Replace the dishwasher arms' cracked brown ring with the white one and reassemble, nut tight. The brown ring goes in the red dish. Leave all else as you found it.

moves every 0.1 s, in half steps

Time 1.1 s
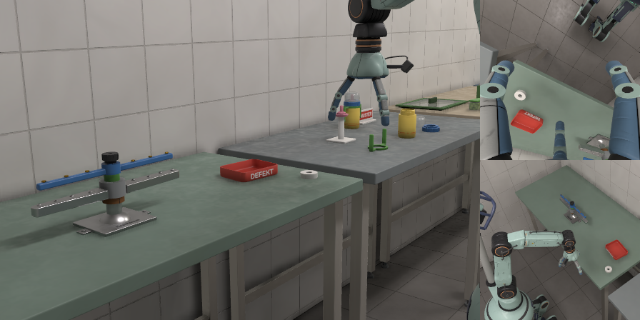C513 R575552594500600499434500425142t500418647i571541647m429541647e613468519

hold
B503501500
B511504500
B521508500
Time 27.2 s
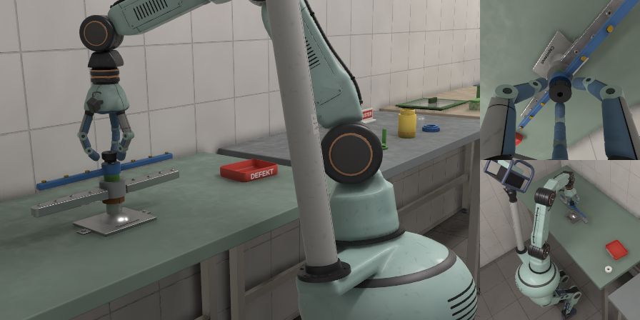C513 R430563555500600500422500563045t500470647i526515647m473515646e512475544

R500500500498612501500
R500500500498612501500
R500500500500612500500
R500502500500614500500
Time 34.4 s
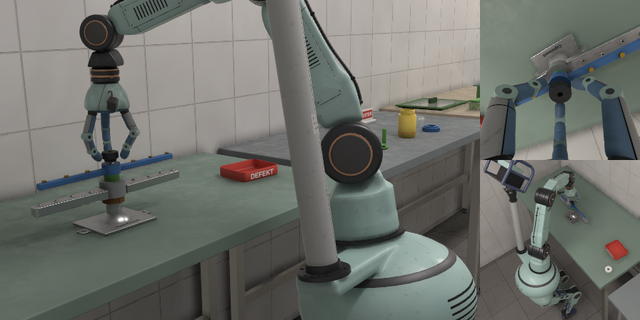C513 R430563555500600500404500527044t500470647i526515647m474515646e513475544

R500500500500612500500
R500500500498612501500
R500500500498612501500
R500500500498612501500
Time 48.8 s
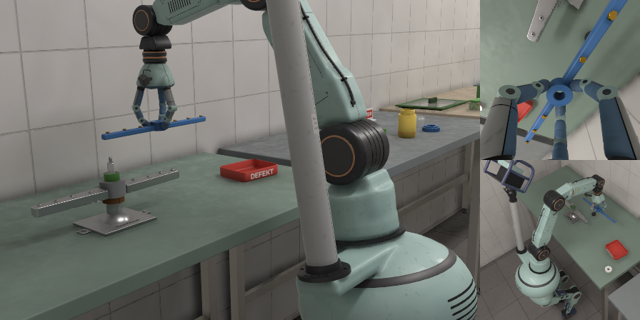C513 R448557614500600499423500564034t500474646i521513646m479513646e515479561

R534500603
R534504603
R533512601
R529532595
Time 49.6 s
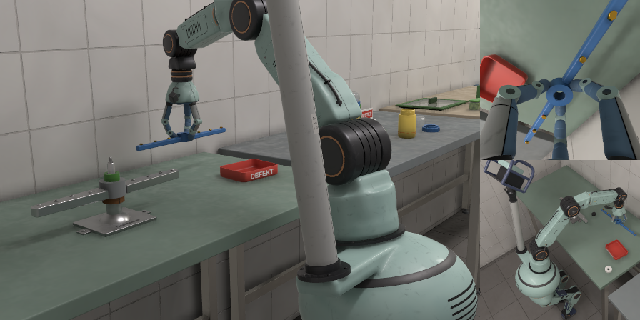C513 R459574649500600499423500564034t500474646i521513646m479513646e511494581

R501602502
R500590500
R499570498t500514494i484491492
R499550498
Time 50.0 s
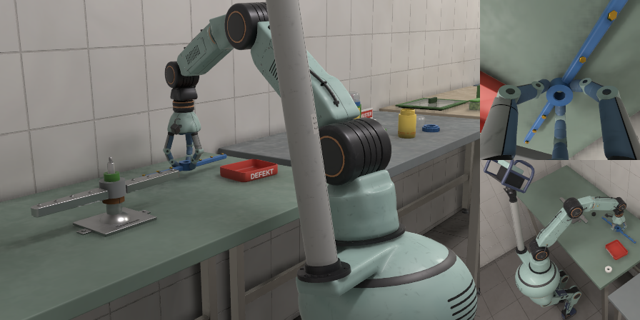C513 R460594649500600500423500564034t500474646i521513646m479513646e508499585

R500534500
R500520500
R500508500
hold
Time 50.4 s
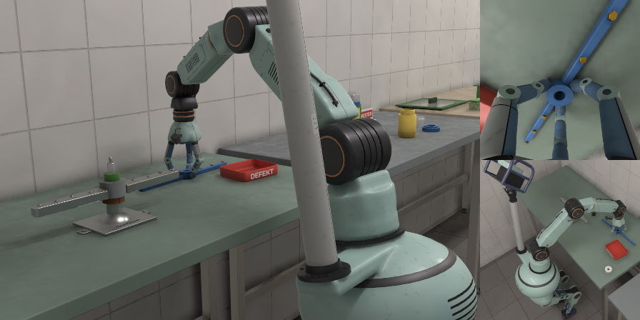C513 R460599649500600500423500564034t500475646i521513646m479513646e507500586

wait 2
R500500500t500507498i492495497m509493497
Rt500501500i499500500m501500500
R500498500t500498500i502501500m498501500
R500494500t500496500i503502500m497502500
R500482500t500490500i509505500m491505500
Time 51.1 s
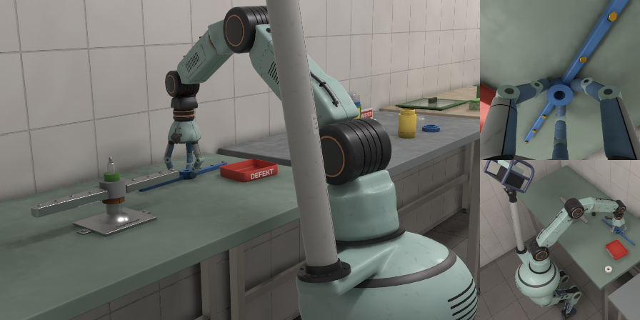C513 R460598649500600500423500564039t500472646i523514646m477515647e507500586

R500466500t500489500i509505500m490505500
R500442500t500493500i507503500m493503500
R500422500t500498500
R501406497
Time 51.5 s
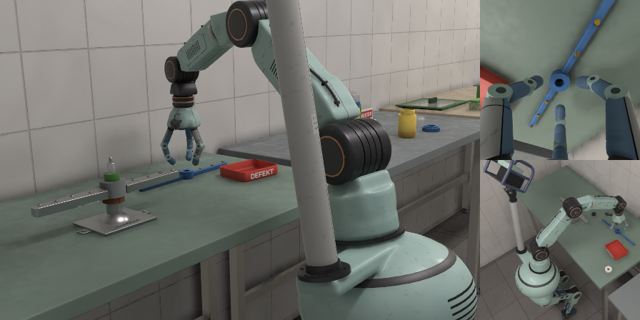C513 R460587649500600500423500564058t500462646i531518646m468519647e509496583

R499398494
R493400481
R489410462
R481430437
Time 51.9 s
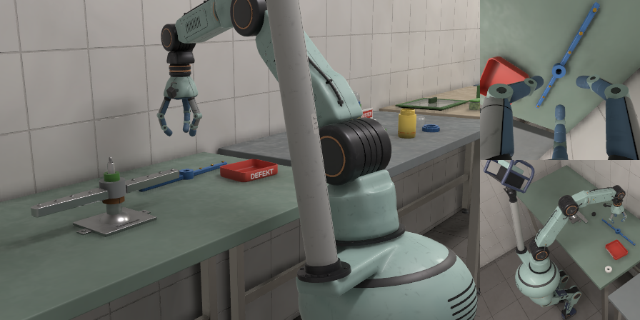C513 R458565645500600500423500564057t500463646i532518646m468519647e512490577

R473454416
R467476403
R466492401
R468500400
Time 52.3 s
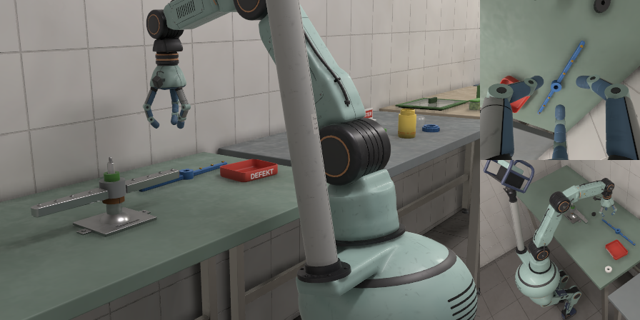C513 R452559626500600501423500564057t500463646i532518646m468519647e514482566

R467500399
R467500399
R468500400
R467500399
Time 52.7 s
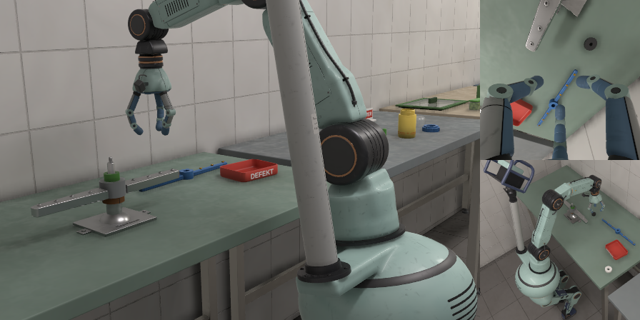C513 R445559604500600501423500564057t500463646i532518646m468519647e516477556

R467500399
R468500400
R468500400
R468500400
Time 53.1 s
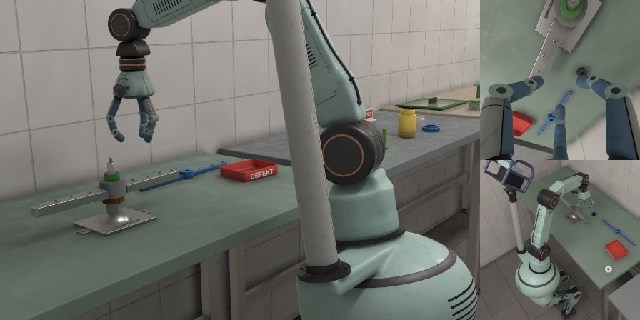C513 R438559582500600501423500564057t500463646i532518646m468519647e516475550

R468500400
R470500408
R474504418
R478520436
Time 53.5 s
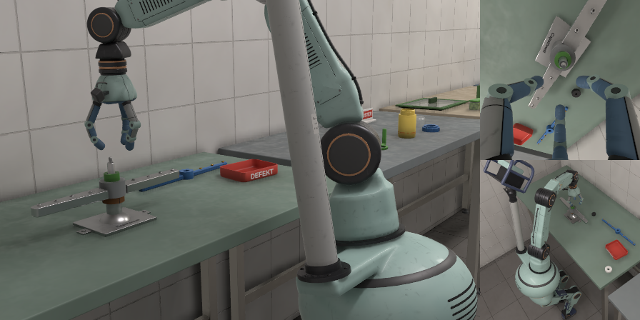C513 R432559562500600501423500564057t500463646i532518646m468519647e514475545

R485540455498500501500
R491556477
R496560493
R500550500498500501500
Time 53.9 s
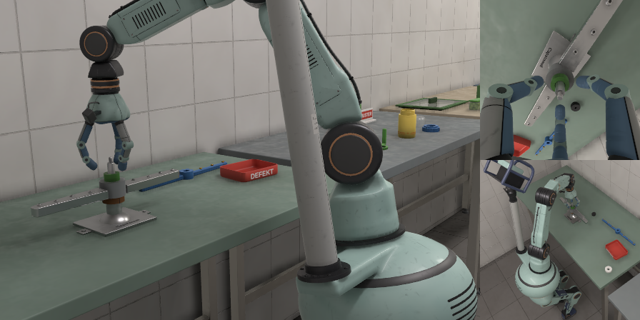C513 R430570556500600501423500564057t500463646i532518646m468519647e510477544

R500534500
R500516500
hold
hold
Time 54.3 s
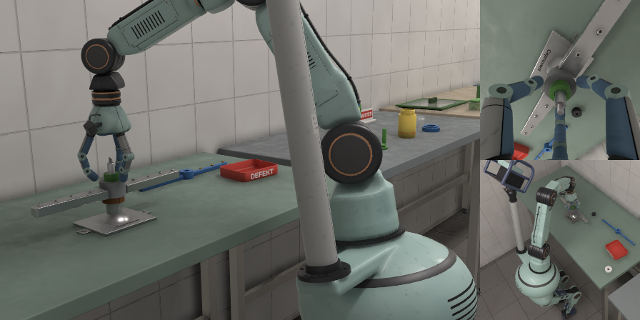C513 R430575555500600500423500564057t500463646i532518646m468519647e509477545

R500500500
Rt500505500i496498500m505497500
hold
Rt500505500
Rt500505500i496498500m505497500
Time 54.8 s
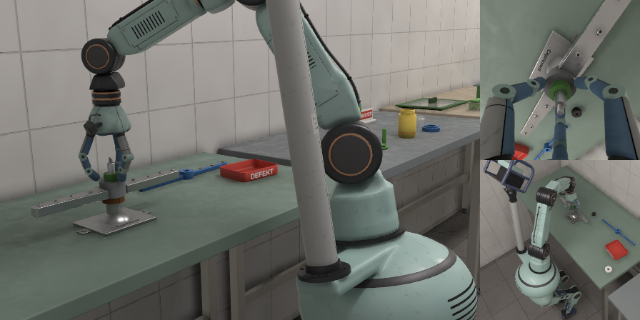C513 R430575555500600500423500564049t500468646i528516646m472516647e509477545

Rt500505500i496498500m505497500
Rt500505500m505497500
Rt500505500i496498500m505497499
Rt500505500i496498500m505497499
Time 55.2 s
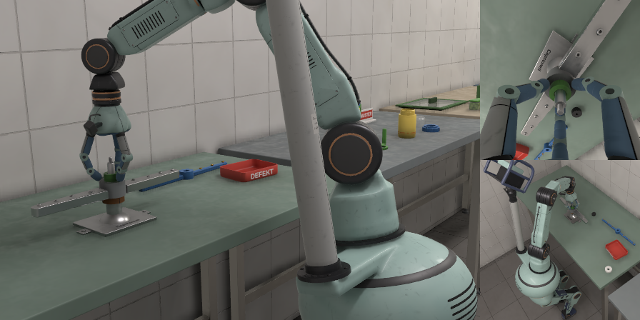C513 R430575555500600500423500564038t500474646i525514646m478513647e509477545

Rt500505500i497498500m505497500
Rt500505500i497498500
Rt500499500i497498500m499500500
Rt500499500i499499501
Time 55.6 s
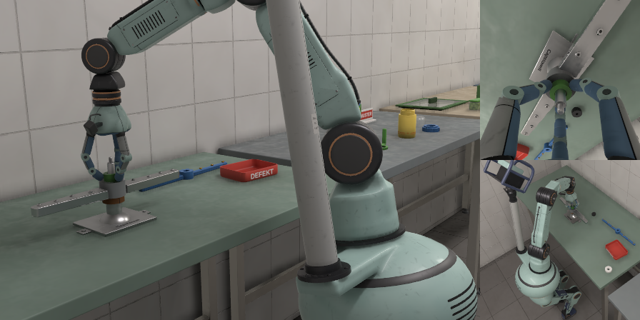C513 R430575555500600500423500564031t500477647i522513647m480512647e509477545

Rt500505498i496497498m507496497
Rt500510496i492495496m512493495
R500498500t500507498i494497497m508495497
R500484500t500507498i493496497m508495497
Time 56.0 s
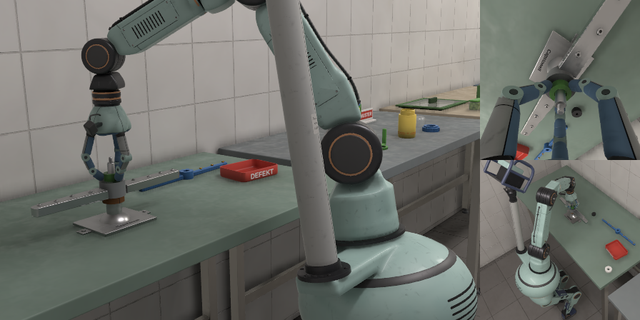C513 R430574555500600500423500564029t500478646i521512646m481511646e509477545

R500466500i492495496m509494496
R500446500t500508497m510494496
R498436501m511494496
R492440510i492495497
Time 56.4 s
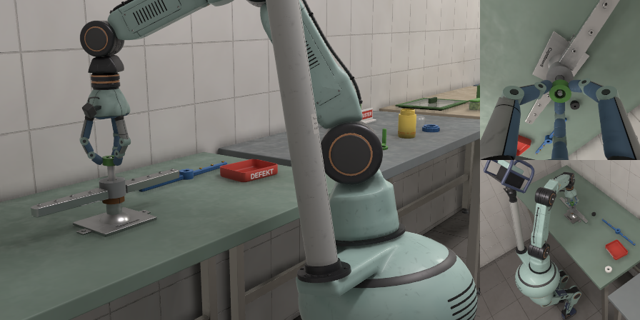C513 R430564556500600500423500564029t500478647i520512646m481511646e512476544

R480450521
R463472539
R447492555
R435510567
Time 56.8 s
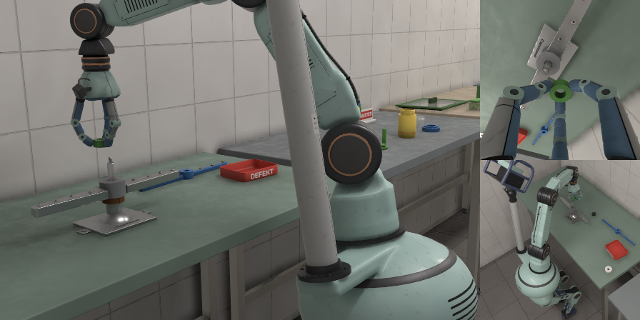C513 R422557563500600500423500564029t500478647i521512646m481511647e506479547

R429522573
R437546566t500510496i489494496m512493494
R450572553i488493495m514492493
R468592533t500511495
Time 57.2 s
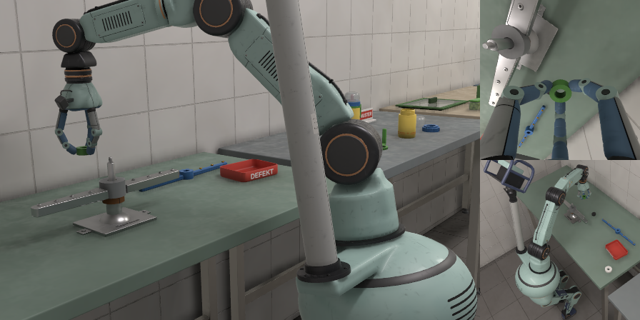C513 R409567577500600499423501564028t500478647i520512646m482511647e491492553

R485604514
R495606503
R500598500m514491493
R500580500
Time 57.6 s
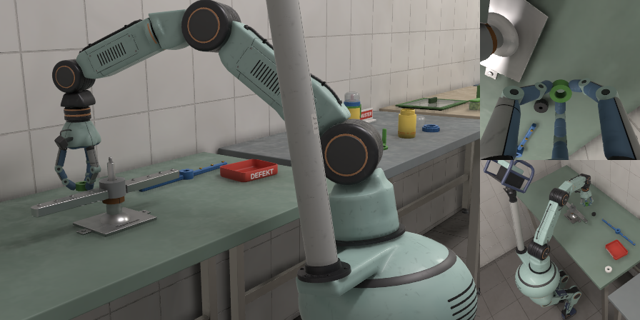C513 R407589579500600500423500564028t500479646i520512646m482511647e486499556

R500560500
R502542499t500509497i490494496m513493494
R500528500t500507497i492496497m511494495
R500514500
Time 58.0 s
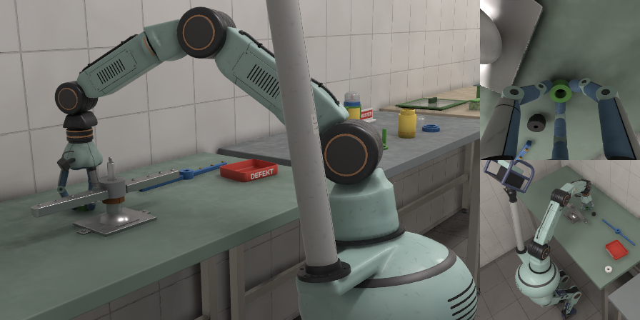C513 R407599579500600500423500564028t500478646i520512646m482511647e484502556

hold
Rt500508497i491495496
hold
Rt500506498i493497497m508495496
Rt500502499i498499499m503498499
R500500500t500499500i501501500m499501500
R500498500t500497500i503501500m497502500
R500494500t500495500i504502500m496502500
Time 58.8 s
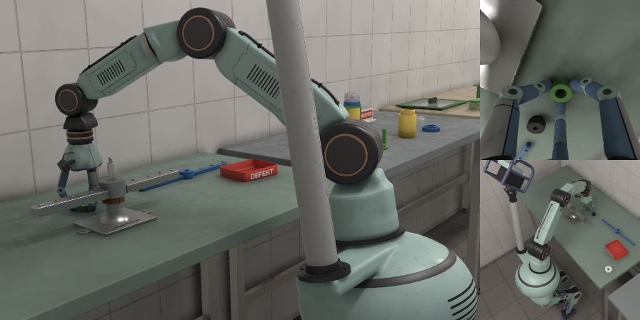C513 R407599579500600500423500564033t500476646i523513646m480513647e484502556

R500482500t500483500i515508500m484509500
R500466500t500474500i522513500m476513500
R502444499i518510500m479511500
R500424500
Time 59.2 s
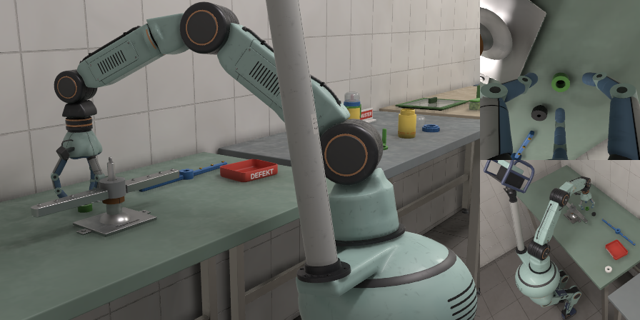C513 R407590579500600500423500564080t500452647i542524647m459524647e486499556

R500408500
R503402498
R512402488499502498500
R524408474
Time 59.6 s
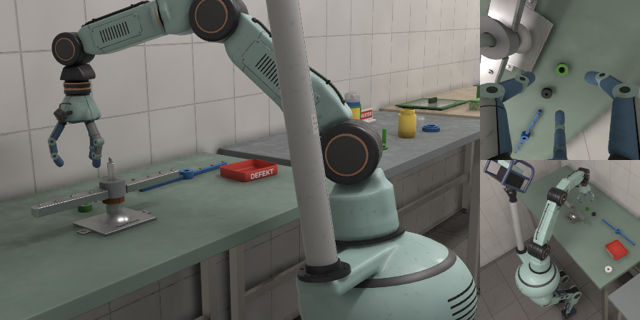C513 R409569577500600500423500564085t500450646i544525646m456525647e490494554

R541426456500502500500
R555448441
R563472434
R561492435499502498500
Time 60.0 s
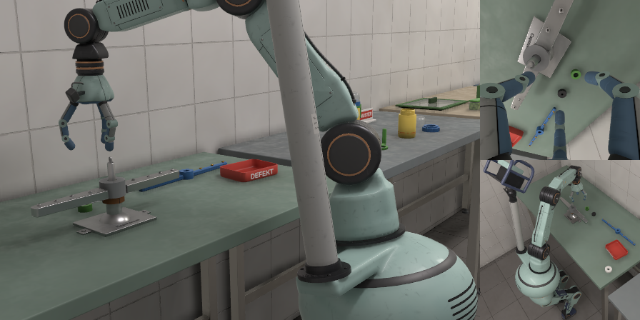C513 R421559565499600500424499565085t500450646i544525646m456525647e503482548

R551512446
R540528457
R522550475
R508568490
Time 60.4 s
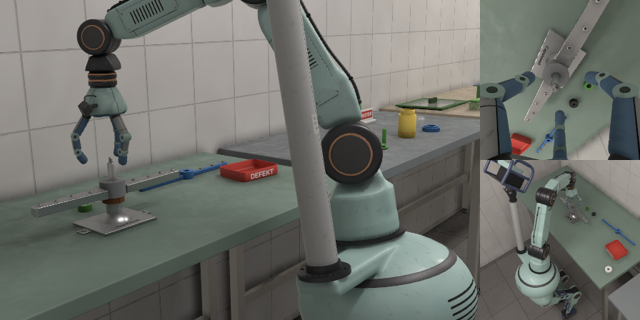C513 R428567557500600500424500565085t500450646i544525646m456525647e510477545

R500574500
R498566501
R500550500
R500532500
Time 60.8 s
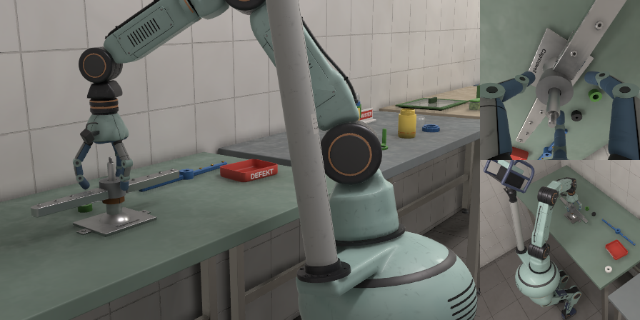C513 R428580557500600500424500565085t500450646i544525646m456525647e506479546

R500516500
hold
hold
hold
Rt500505500i495498500m504498500
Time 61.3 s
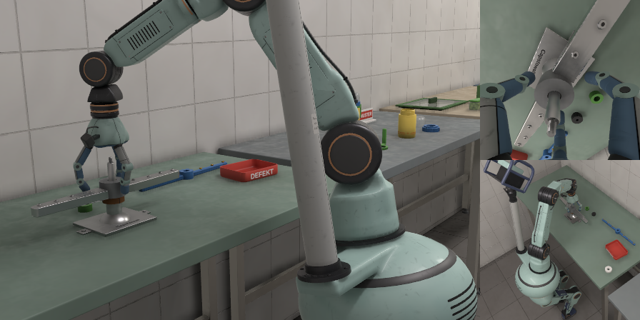C513 R428581557500600500424500565085t500450646i544525646m456525647e505480546

hold
Rt500505500m504498500
Rt500505500i496497500m504498500
Rt500505500i496497500m504498500
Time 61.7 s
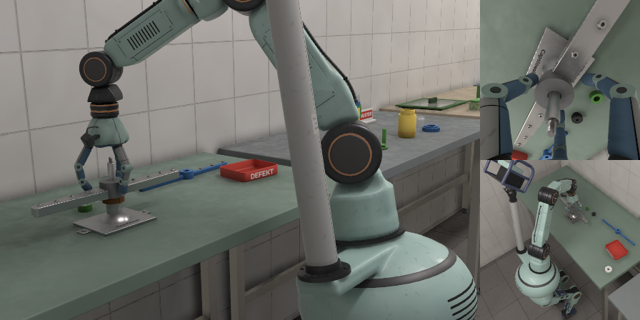C513 R428581557500600500424500565074t500456647i538522647m460523647e505480546

Rt500505500i496497500m504498500
Rt500499500i496498500m504497500
Ri496498500m505497500
Ri496498500m505497500
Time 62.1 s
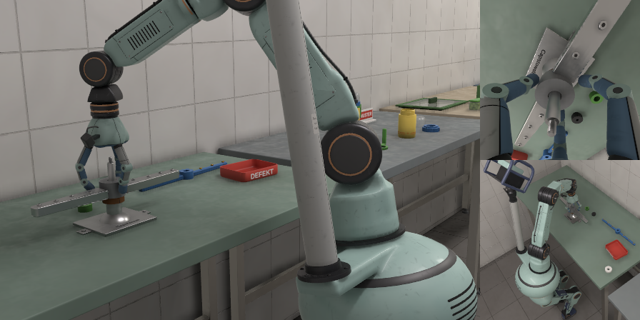C513 R428581557500600500424500565067t500456647i534520647m465520647e505480546

Ri496497500m505498500
Ri496497500m505497500
Ri496497500m505497500
Ri496498500m505497500
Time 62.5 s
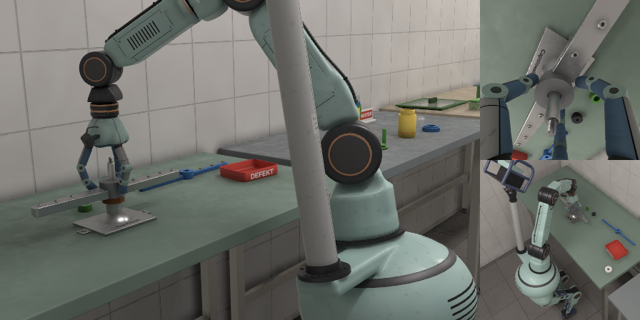C513 R428581557500600500424500565059t500455647i530517647m470517647e505480546

Ri495498500m505497500
Rt500501500i499500500m501499500
Rt500508499i492495497m509495497
Rt500516497i485490493m516491493
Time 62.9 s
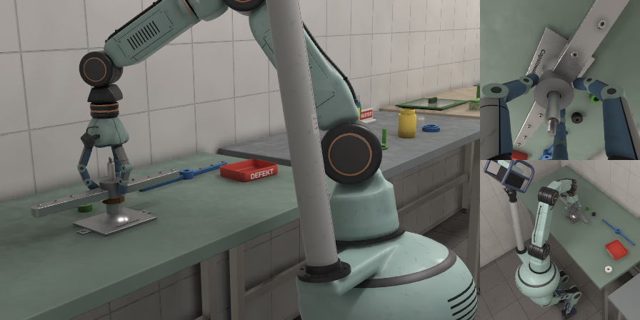C513 R428581557500600500424500565053t500456647i525516646m475516646e505480546

Rt500520495i480487490m521487489
R500492500i484488492m515488492
R500474500t500521494i485487493m515486492
R500454500m514486493
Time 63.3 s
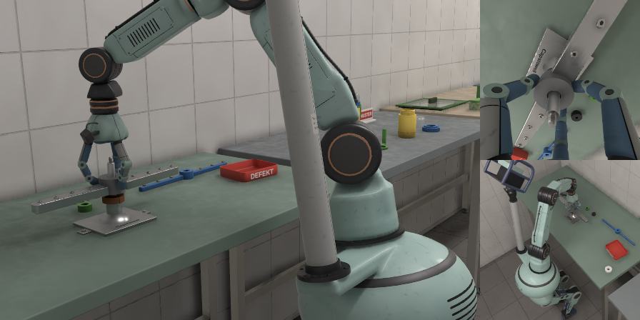C513 R428578557500600500424500565047t500457646i521515645m479515645e506479546

R500438500t500521495i486487493
R500426500
R500424500t500520495i486486493m514485492
R507430496
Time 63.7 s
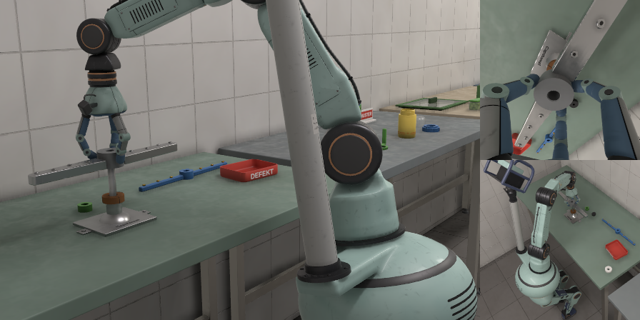C513 R428563557500600500424500565047t500457646i521514645m479515645e510477545

R516438488i487486493m513484492
R528454474
R545478459
R562496444
